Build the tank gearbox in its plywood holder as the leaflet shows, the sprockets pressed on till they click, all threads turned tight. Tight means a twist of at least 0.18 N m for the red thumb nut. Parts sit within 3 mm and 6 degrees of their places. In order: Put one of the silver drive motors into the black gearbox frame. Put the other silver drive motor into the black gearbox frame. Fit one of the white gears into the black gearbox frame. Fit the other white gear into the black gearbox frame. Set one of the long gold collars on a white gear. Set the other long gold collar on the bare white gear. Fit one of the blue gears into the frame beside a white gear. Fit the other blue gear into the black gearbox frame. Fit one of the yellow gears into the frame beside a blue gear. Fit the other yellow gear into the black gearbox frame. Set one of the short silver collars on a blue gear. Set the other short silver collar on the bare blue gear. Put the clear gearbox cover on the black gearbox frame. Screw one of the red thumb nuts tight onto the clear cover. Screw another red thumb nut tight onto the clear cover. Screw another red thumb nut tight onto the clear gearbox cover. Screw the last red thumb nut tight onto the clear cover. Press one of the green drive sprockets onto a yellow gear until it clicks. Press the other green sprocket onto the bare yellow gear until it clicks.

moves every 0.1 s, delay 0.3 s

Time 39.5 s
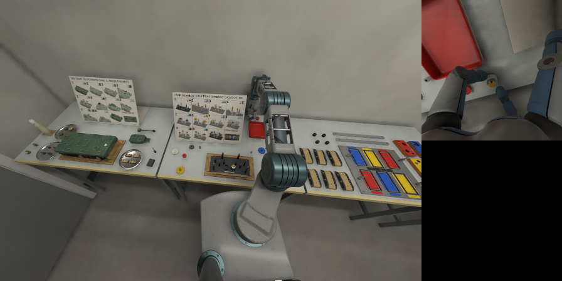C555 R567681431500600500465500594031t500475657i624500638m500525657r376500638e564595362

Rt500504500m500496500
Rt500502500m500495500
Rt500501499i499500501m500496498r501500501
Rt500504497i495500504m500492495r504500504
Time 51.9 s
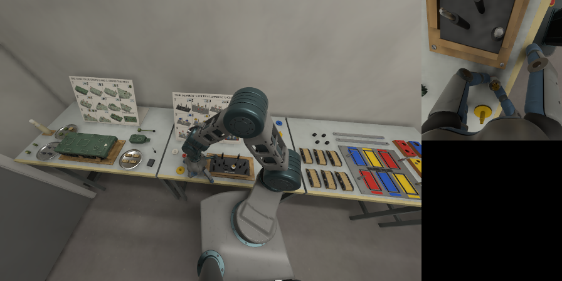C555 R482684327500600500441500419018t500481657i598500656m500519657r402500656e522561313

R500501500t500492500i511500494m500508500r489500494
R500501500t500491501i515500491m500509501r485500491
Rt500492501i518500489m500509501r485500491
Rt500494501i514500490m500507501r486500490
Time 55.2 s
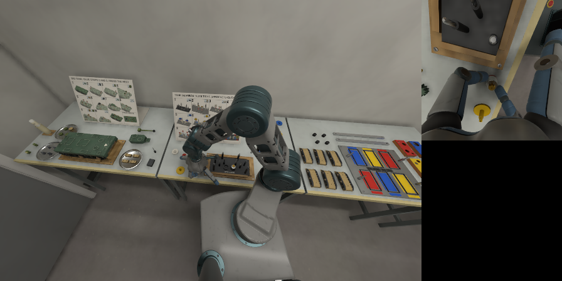C555 R484682327500600500441500419024t500478657i624500638m500521657r376500638e524559312

Rt500504497i497500502m500491495r504500504
R500500500t500507495i493500506m500487492r507500506
R500494500m500488494
R500486500t500508497i493500505r507500505
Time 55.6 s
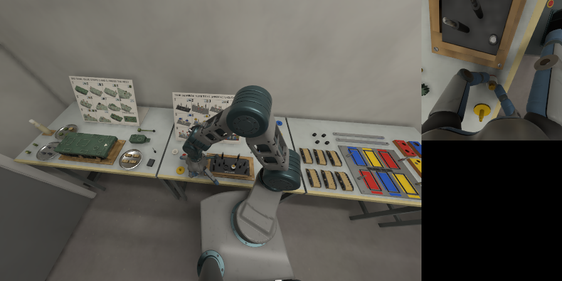C555 R484682327500600500441500419020t500480658i623500639m500520658r377500639e524559312

R500474500t500508497i493500505r507500505e519491492
R501464500i493500505r507500505
R508456501i493500505m500488495r507500505
R516455503500501500500i493500505r507500505
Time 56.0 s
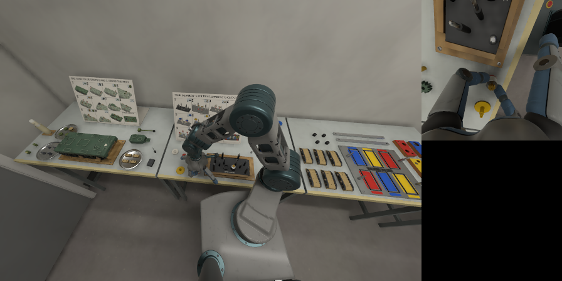C555 R484677326500600500441500419019t500481657i615500645m500519657r385500646e528557310

R531464505500503500500i493500504r507500504
R544477507500505500500i493500504r507500504
R552488508499506500500i493500504
R553494509499506500500i493500503r506500503
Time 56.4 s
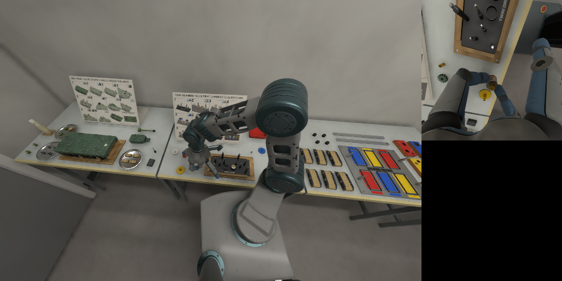C555 R490659328500600501440500420019t500481657i607500651m500519657r393500651e544550305

R552504508500506499500
R549514508500506499500
R535526506i498500501r503500501
R519535503
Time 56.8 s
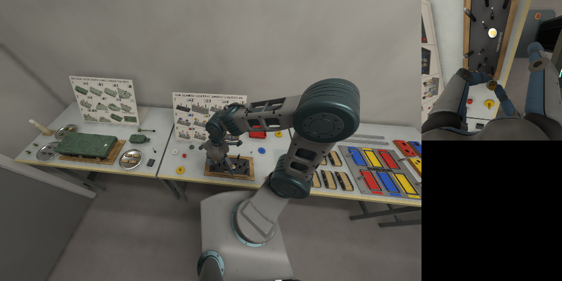C555 R512657331499600500433500425019t500481657i599500655m500519657r400500655e559547299

R507534501e483509514
R502526500e486510510
R501517499e490508506
R500511500
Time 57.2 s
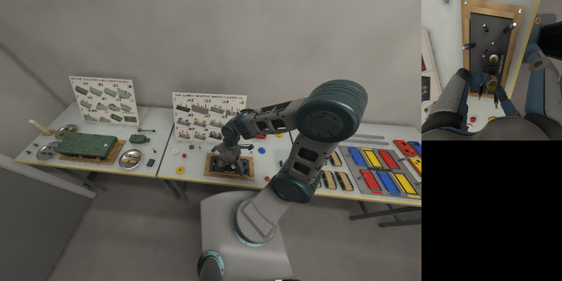C555 R522668333500600499431499427019t500481657i597500656m500519657r403500656e559548301

R499507501
R500504500
R500502500
hold
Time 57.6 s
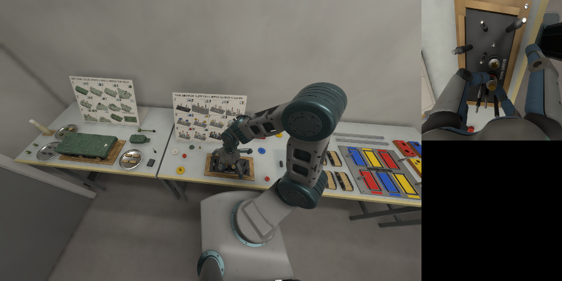C555 R522675333500600500431500427019t500481657i597500656m500519657r403500656e554552305

hold
R500502500
R500503500
hold
hold
